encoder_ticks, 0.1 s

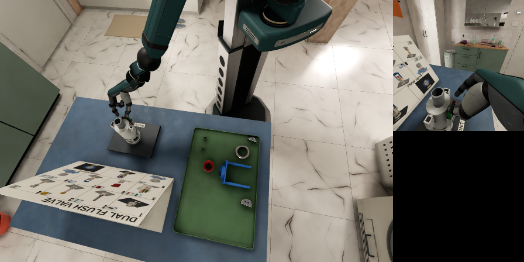R joints 88 47 97 -16 53, 123 -688 1000, 50 -38 -78, -61 -79 0, 12, tips 15 27 124, 15 64 126, 7 43 72. Torso joints 733. Base. Camera 562 -524 1582, -39 10 -91, 41 91 -7
3046,2585,3153,1866,2651,12,15,27,124,15,64,126,7,43,72,733,0,0,2048

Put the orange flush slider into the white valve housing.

3039,2547,3175,1882,2650,12,15,28,124,15,64,126,6,43,74,733,0,0,2048
